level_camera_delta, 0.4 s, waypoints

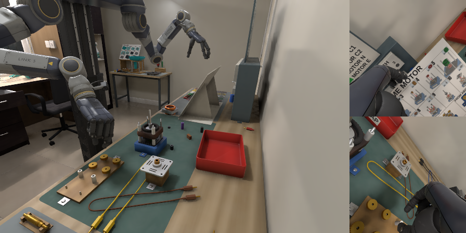R -229 290 473, -13 97 -21, 90 2 -44, 11, tips 15 28 125, 15 65 126, 6 44 69, -10 41 61, -22 39 56. L 130 69 1076, 0 100 0, -81 0 58, 96, tips 15 12 123, 21 -106 124, 4 -106 125, -13 -107 122, -28 -104 102. Base. Camera 1202, 1 39 92, 100 -2 0

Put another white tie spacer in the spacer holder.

R626447588524461492499t500500500i500500500m500499505r500500504l501500503 L500500500 B500500500
